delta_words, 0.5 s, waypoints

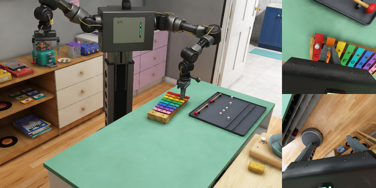R -493 541 1569, 0 100 0, -95 0 -30, 110. L 311 848 1716, 0 100 0, -49 0 -87, 13. Base. Camera 1688, 2 44 90, 100 -5 0

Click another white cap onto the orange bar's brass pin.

R right 0 L up 2 open 15 B500500500
